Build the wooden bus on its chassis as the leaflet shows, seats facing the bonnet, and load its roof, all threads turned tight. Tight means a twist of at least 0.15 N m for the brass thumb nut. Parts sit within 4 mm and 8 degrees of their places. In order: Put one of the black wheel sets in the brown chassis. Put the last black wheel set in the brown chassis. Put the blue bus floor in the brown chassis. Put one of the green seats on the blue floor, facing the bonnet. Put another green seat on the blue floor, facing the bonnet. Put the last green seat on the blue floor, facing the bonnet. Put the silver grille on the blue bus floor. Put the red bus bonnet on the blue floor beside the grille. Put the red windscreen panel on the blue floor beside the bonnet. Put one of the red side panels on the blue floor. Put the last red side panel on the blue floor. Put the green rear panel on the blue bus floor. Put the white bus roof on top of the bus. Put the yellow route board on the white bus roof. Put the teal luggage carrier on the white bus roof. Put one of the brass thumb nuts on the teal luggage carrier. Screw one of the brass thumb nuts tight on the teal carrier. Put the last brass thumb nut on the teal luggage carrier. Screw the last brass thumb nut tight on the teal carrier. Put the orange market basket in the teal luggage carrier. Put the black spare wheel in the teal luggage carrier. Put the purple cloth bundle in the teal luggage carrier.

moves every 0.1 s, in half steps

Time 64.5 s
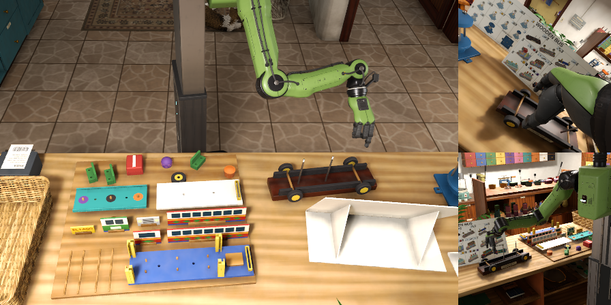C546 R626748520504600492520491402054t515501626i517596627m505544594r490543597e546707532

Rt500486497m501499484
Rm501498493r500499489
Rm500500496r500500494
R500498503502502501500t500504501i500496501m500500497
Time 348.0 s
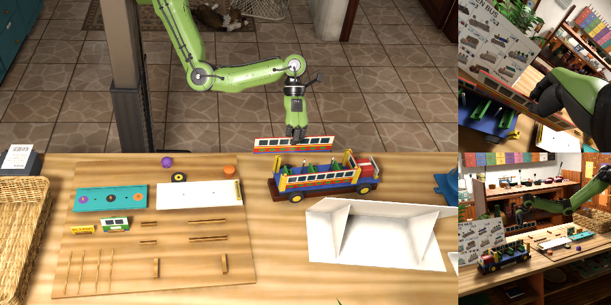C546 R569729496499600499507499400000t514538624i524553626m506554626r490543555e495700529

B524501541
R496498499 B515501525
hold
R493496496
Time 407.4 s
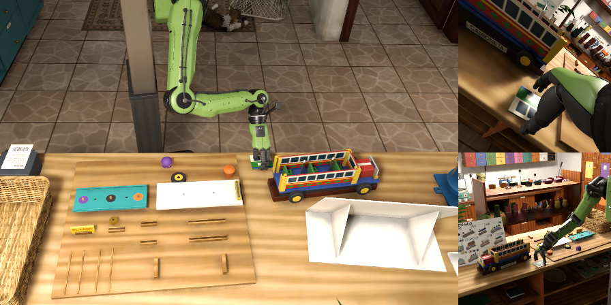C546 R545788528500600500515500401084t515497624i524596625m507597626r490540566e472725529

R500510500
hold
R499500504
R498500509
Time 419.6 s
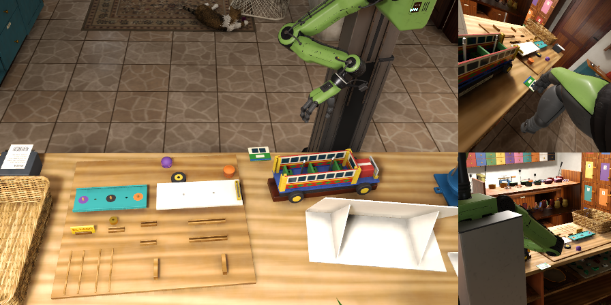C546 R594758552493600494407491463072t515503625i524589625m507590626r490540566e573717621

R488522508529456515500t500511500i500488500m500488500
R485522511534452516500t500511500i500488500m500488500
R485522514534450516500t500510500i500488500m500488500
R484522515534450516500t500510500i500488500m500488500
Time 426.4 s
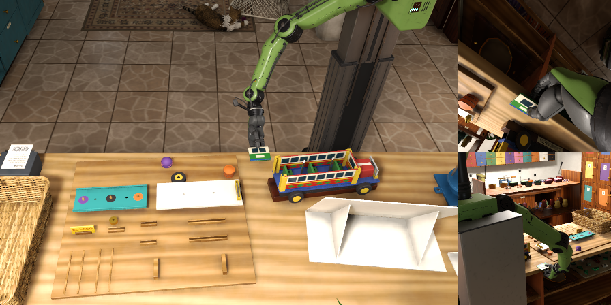C546 R543793544516500401500600500013t515532624i524560626m506560625r490540566e569711626

Rt500503500i500495500m500495500
Rt500503500i500494500m500495500
Rt499503500i500494500m500495500
Rt499504500i500494500m500495500
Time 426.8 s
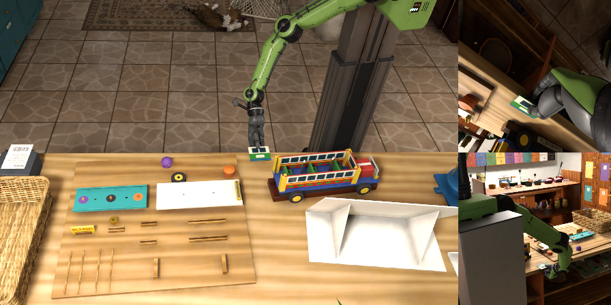C546 R543793544516500401500600500004t515535624i524553626m506554625r490540566e569711626

Rt500504500m500496500
Rt501503499i499498499m500499499
Rt501507498i499496498m500497498r500500498
Rt501512496i498495498m500496497r500500497
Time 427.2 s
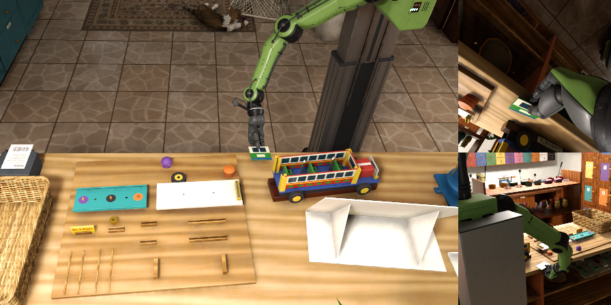C546 R543793544516500401500600500002t515535625i523550625m506553625r490540565e569711626

Ri499498498
Rt502515496i499496499m499494498r500500497
Rr500500497
Rt502513496
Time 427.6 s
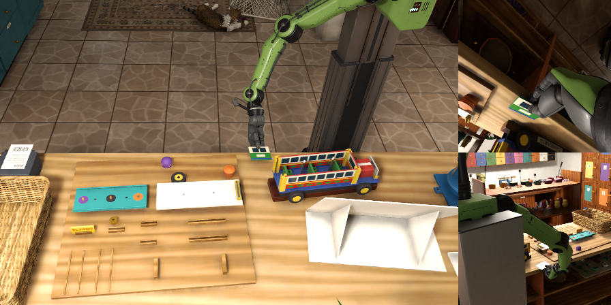C546 R543793544516500401500600500000t515537625i524551626m506553626r490540561e569711626

Ri499494498m500493497r500500497
hold
R501498498
R501490498r500501498e500490500
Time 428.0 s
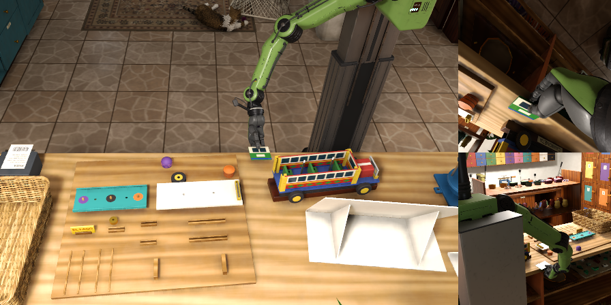C546 R543793544516500401501600500000t515536625i524551626m507552626r490540559e569711626

R500474500e500476500
R502458501e499460502
R502446501t502513496r500501499e496448502
R502444501e494446500
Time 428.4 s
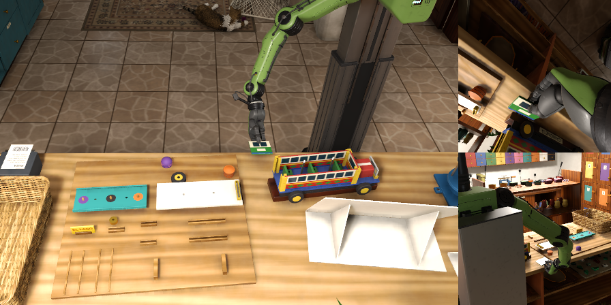C546 R543783544516500401501600500000t515536625i524551626m507552626r490542557e568703626

R502446501e494448500
R502450501r500501499e497452500
R502454501e502456501
R502464501e508466499
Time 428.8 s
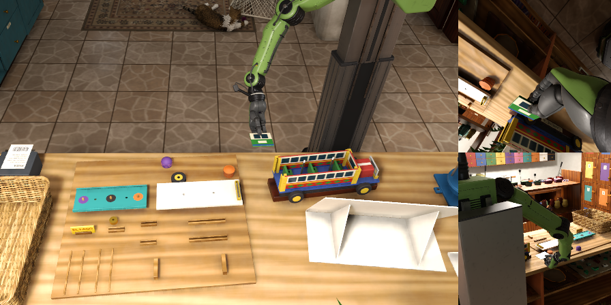C546 R543773544516500401501600500000t515536625i524551626m507552626r490543556e568693626

hold
R502496501
hold
hold
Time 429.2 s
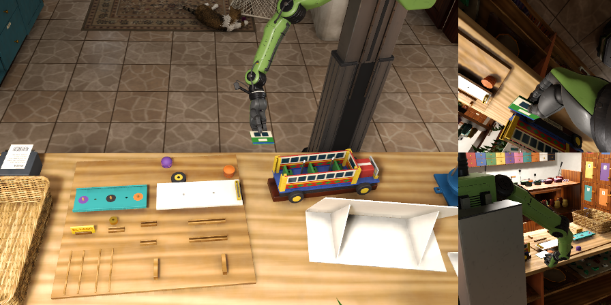C546 R543772544516500401501600500000t515536625i524551626m507552626r490543556e568691626

hold
hold
B500500505
B500500514
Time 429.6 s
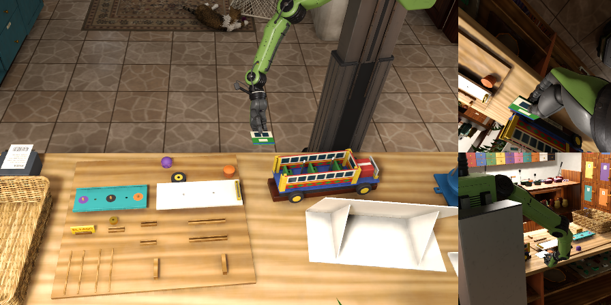C546 R544772543517500401501600500000t515536625i524551626m507552626r490543556e568691626

B500500519
B500500513
hold
hold
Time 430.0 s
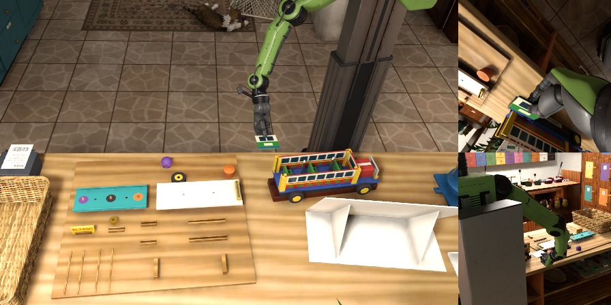C546 R547772539520500402501600500000t515536625i524551626m507552626r490543556e569691622

hold
R495492496507506495500 B500500500
R492484488512512489500t503513495i498495498
R489476479519520485500
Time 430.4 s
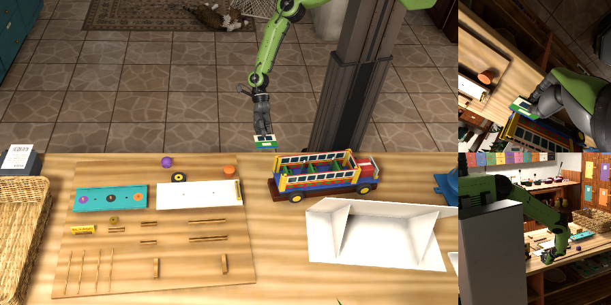C546 R546770537514505401506600506000t516536624i524550626m507552626r490543556e567688622

R490474478523528480500
R494476476521534479500
R499480477517538480500
R499482477513542482500
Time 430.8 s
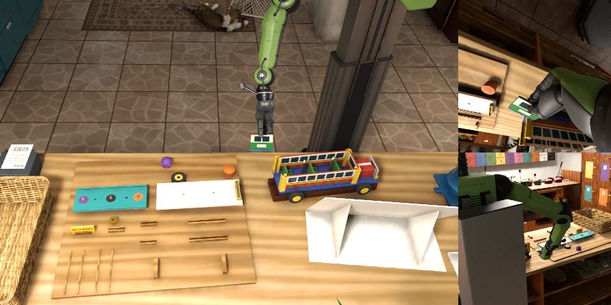C546 R543767533494518402521596516000t515535624i523550625m507551625r490543556e561677619

R497482479509544484500t503514496i500497499
R496484480506544484500
R495484482500544484500
R495482482498544485500
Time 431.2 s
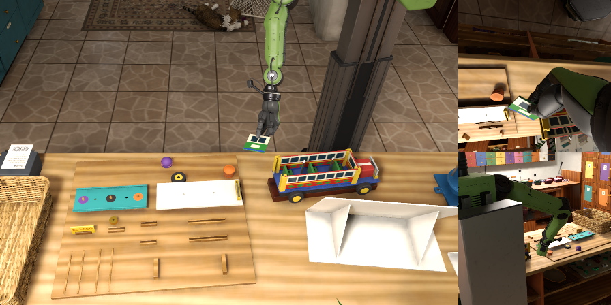C546 R541764529465524409537592511000t516535625i524550626m507551626r490543556e559673615

R495482482495544485500
R495480482492544485500
R495480482491544486500
R495480482488544487500
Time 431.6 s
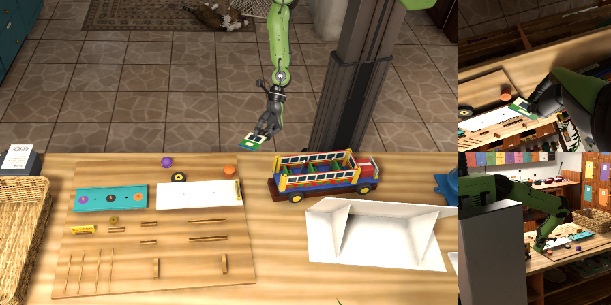C546 R539759525438526426548587490000t516535625i524550626m507551626r490543556e559671612

R495480485486544485500
R495480485485542484500
R496480483483542485500
R498480485482540484500
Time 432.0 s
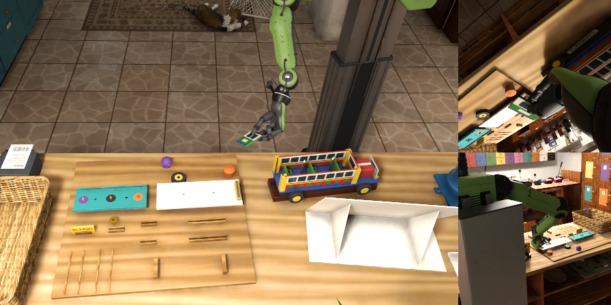C546 R537755523420527446550579465000t516535625i524550626m507551626r490543556e559673610

R498480485480540483500
R498480485479540484500
R500482484479538484500
R502482483478538483500
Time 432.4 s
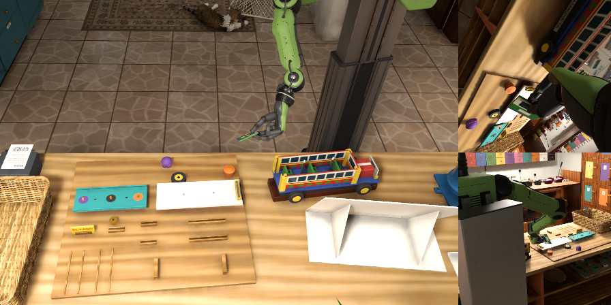C546 R536752521412530464547568443000t516535625i524550626m507551626r490543556e560675608

R502482483478538483500
R502480483478538483500
R502480483476536485500
R502482483475536483500
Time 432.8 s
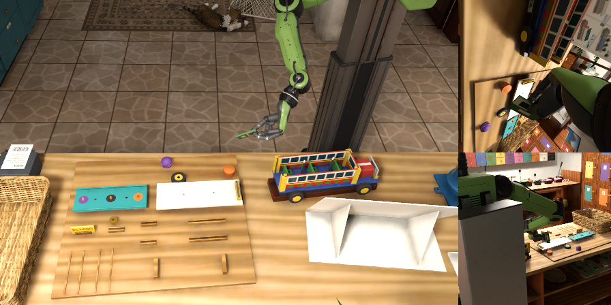C546 R537748518409537483535551421000t516535625i524550626m507551626r490543556e562678606

R502482483475536483500
R503482481475536483500
R505482483475534483500
R505482483473534482500
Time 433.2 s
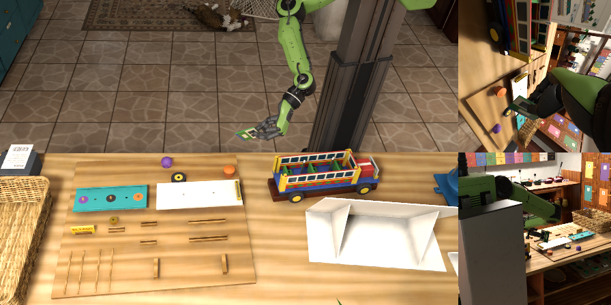C546 R538745515413549501515529405000t516535625i524550626m507551626r490543556e564681603

R506482481473534482500
R506482481473534482500
R506482481473534482500
R506482481473534482500
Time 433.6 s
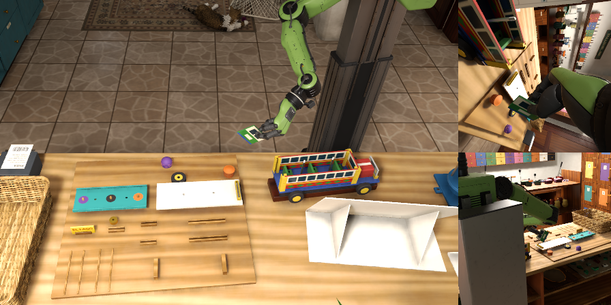C546 R539742511423562511493509401000t516536625i524550626m507551626r490543556e567684599

R507482480473534482500
R507484480473534482500
R507484480473534482500
R507484480473534482500
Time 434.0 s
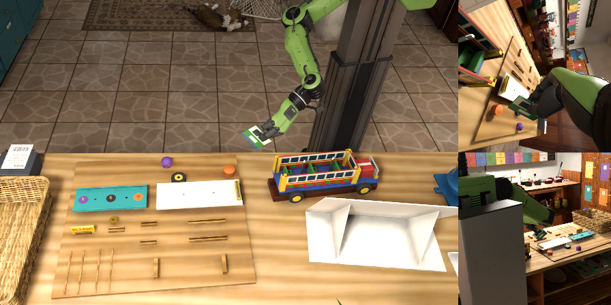C546 R541740507436575515468492406000t516536625i524550626m507551626r490543556e570687595

R507484480473534482500
R507484480473534482500
R510484480473534482500
R510486480475534483500
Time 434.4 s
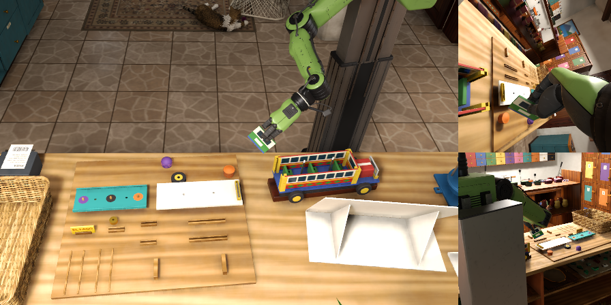C546 R544737503451586514444481419000t516536625i524550626m507551626r490543556e573689590

R508486478476536482500
R508488478476536482500
R510490480476536482500
R512490481478538483500t502514495i499498499m499494496
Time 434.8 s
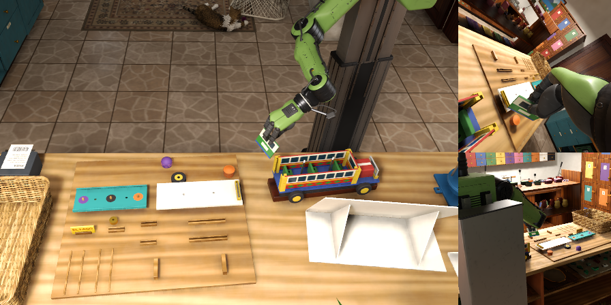C546 R547735498467594510422479441000t516536625i524550626m507551626r490543556e578690584

R513490479479538482500
R514492481482538481500
R517496480485540481500
R520498483486540480500
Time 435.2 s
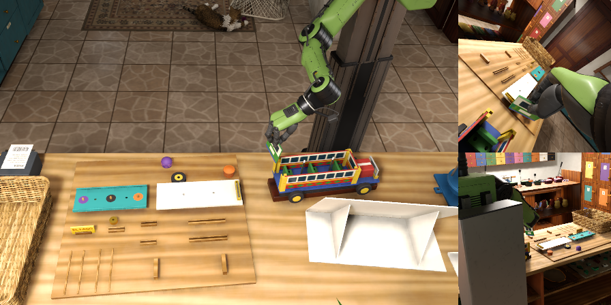C546 R550734493484599504406486469000t516536624i524551626m507551625r490543556e584691575

R523498483489538479500
R522500487493532483500
R518500492495522488500
R510500498498512493500
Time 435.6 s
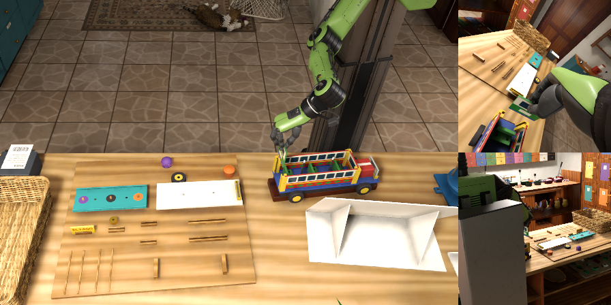C546 R555734491495600502401495490000t516536624i524551626m507551625r490543556e590690568

hold
R502500501
hold
hold
B495500500
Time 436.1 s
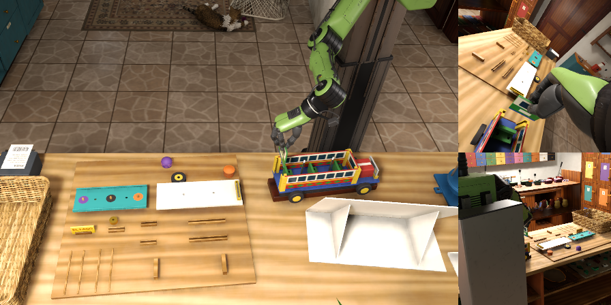C546 R555734491496600502401496490000t516536624i524551626m507551625r490543556e590690567

B490500500
B489500500
hold
hold
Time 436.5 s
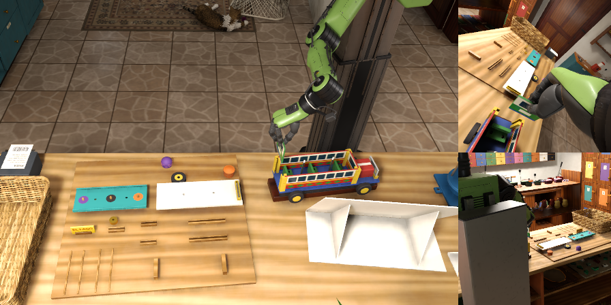C546 R554734495496600502401496490000t516536624i524551626m507551625r490543556e589690570

hold
hold
hold
hold
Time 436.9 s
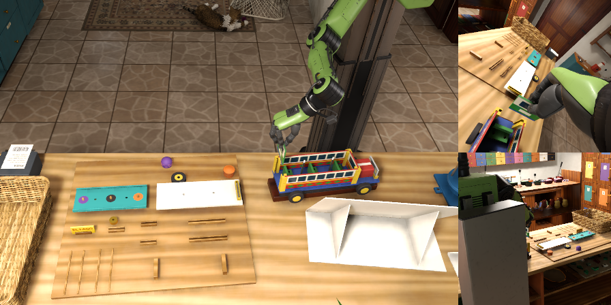C546 R554735494496600502401496490000t516536624i524551626m507551625r490543556e589690570

R501512498496498499500
R504528490493496499500
R506536487493494499500
R505532488493494499500
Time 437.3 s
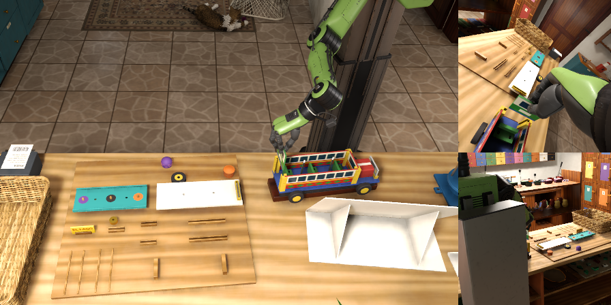C546 R555740492497600498401496487000t516536624i524551626m507551625r490543556e590691571

R504520495
Rt502515495m499495498
hold
hold
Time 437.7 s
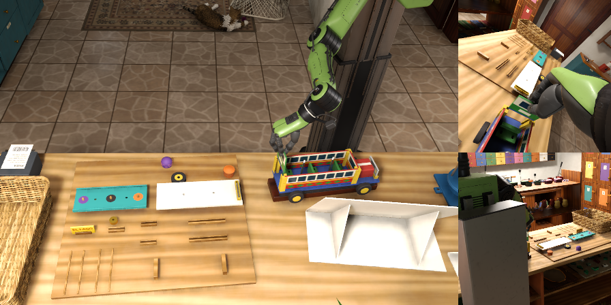C546 R555742492497600496401496487000t516536624i524551626m507552625r490543556e591692571

R500492497
R500482497
R500476497500502500500
R500476497
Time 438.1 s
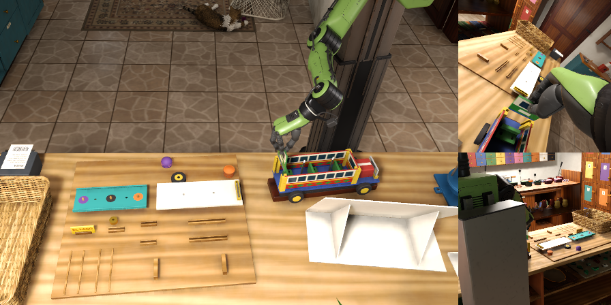C546 R555738491497600496401496487000t516536624i524551626m507552626r490543556e591691571

R501486498
hold
R500500500
hold
R500496500
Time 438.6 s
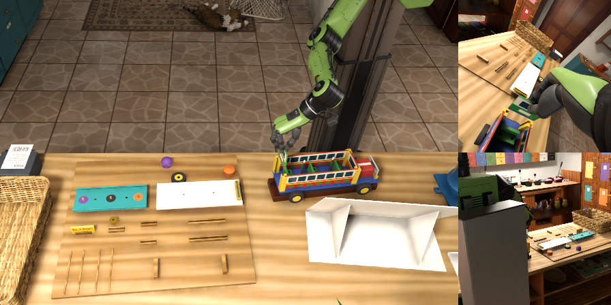C546 R555737491497600496401496488000t516536624i524551626m507552626r490543556e590691570

R500484500502500501500
R500472500
R500466500504502501500
R502468501
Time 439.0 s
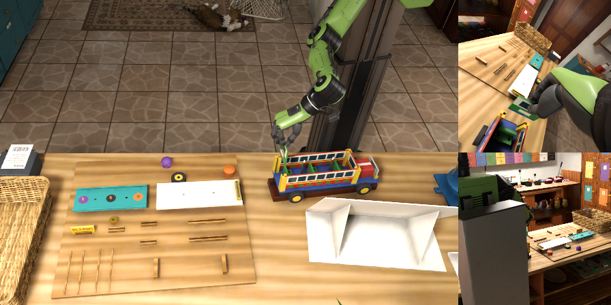C546 R555732491496600498401496488000t516536624i524551626m507552626r490543556e590689569

R502480501
hold
R500498500
hold
R500500500
R502510501e499512502
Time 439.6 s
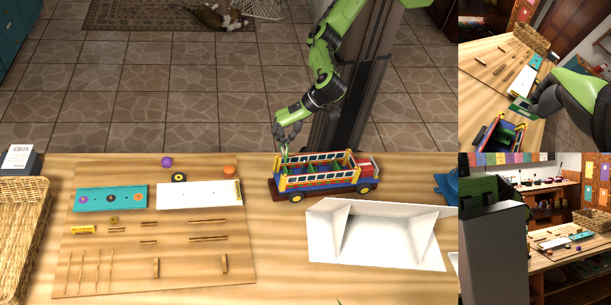C546 R555730491496600499401496488000t516536624i524551626m507552626r490543556e589688569

R502526501e499528502
R500542500e500540500
R500548500e500544500
R500542500e500544500
